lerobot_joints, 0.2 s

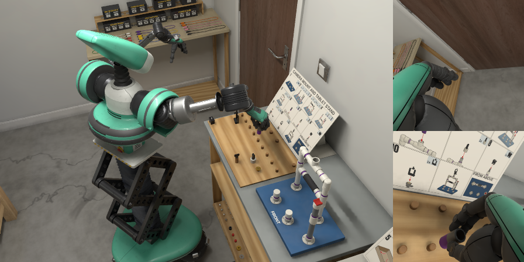R joints -48 124 25 109 63 -69 122, 479 -401 109, 0 0 -100, 43 -90 0, 12, tips 15 34 123, 24 61 125, 5 62 125, -10 40 60, -21 40 54. L joints 65 35 -36 109 43 -105 42, 533 157 307, 0 0 -100, -100 0 0, 96, tips 15 12 123, 21 -106 124, 4 -106 125, -13 -107 122, -28 -104 102. Torso joints 284. Base. Camera -707 -1075 1298, 55 51 -66, 63 -77 -7
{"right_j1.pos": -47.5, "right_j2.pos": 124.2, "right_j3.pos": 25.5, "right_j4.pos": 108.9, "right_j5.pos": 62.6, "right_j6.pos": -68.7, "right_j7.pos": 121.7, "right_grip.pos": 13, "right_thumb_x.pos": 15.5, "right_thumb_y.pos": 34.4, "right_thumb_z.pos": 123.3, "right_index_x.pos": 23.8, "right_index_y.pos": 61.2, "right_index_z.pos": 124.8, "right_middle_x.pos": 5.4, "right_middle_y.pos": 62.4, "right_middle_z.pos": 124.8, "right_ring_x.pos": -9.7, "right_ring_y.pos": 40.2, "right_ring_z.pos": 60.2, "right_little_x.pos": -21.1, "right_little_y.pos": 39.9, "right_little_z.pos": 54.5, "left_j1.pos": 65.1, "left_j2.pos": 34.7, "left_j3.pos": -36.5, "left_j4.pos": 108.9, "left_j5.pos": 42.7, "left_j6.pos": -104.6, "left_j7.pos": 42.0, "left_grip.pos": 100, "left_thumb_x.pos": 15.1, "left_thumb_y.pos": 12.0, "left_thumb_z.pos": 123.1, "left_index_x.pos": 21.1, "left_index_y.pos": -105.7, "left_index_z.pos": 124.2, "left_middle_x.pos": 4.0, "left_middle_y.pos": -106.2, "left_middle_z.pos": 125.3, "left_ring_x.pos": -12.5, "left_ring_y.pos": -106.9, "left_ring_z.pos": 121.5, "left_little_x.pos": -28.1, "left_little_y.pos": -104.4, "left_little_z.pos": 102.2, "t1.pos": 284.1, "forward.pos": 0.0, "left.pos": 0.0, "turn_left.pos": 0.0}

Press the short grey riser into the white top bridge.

{"right_j1.pos": -35.5, "right_j2.pos": 117.2, "right_j3.pos": 22.4, "right_j4.pos": 112.3, "right_j5.pos": 64.5, "right_j6.pos": -73.9, "right_j7.pos": 112.9, "right_grip.pos": 0, "right_thumb_x.pos": 17.1, "right_thumb_y.pos": 53.0, "right_thumb_z.pos": 115.7, "right_index_x.pos": 22.2, "right_index_y.pos": 53.1, "right_index_z.pos": 121.8, "right_middle_x.pos": 5.7, "right_middle_y.pos": 51.7, "right_middle_z.pos": 120.0, "right_ring_x.pos": -9.7, "right_ring_y.pos": 40.7, "right_ring_z.pos": 57.6, "right_little_x.pos": -21.0, "right_little_y.pos": 40.0, "right_little_z.pos": 53.0, "left_j1.pos": 65.1, "left_j2.pos": 34.6, "left_j3.pos": -36.5, "left_j4.pos": 108.9, "left_j5.pos": 42.7, "left_j6.pos": -104.7, "left_j7.pos": 42.1, "left_grip.pos": 100, "left_thumb_x.pos": 15.1, "left_thumb_y.pos": 12.0, "left_thumb_z.pos": 123.1, "left_index_x.pos": 21.1, "left_index_y.pos": -105.7, "left_index_z.pos": 124.2, "left_middle_x.pos": 4.0, "left_middle_y.pos": -106.2, "left_middle_z.pos": 125.3, "left_ring_x.pos": -12.5, "left_ring_y.pos": -106.9, "left_ring_z.pos": 121.5, "left_little_x.pos": -28.1, "left_little_y.pos": -104.4, "left_little_z.pos": 102.2, "t1.pos": 284.1, "forward.pos": 0.0, "left.pos": 0.1, "turn_left.pos": 0.0}
